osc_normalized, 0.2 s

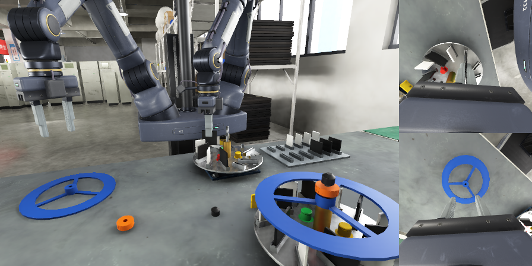R 401 -416 172, 0 0 -100, -61 79 0, 46. L 325 -12 99, 0 0 -100, -88 48 0, 3. Base. Camera 975 -228 296, -92 26 -28, 28 96 -3

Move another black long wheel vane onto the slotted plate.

[0.000, 0.000, 0.000, 0.000, 0.000, 0.000, 0.16, 0.001, -0.001, -0.020, 0.000, 0.000, 0.000, 1.00, 0.000, 0.000, 0.000]
